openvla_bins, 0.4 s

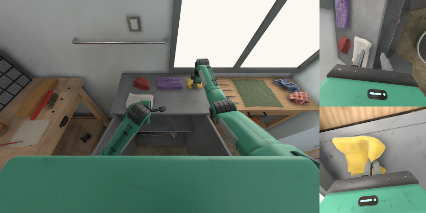R 288 -182 903, 1 51 86, 1 86 -51, 5. L -63 26 625, 8 -1 100, 0 100 1, 48. Base. Head 0 55. Camera 1559, 0 -57 -82

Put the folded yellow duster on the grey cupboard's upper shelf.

126 115 73 167 127 129 10 128 128 128 128 128 128 112 128 128 128 128 128
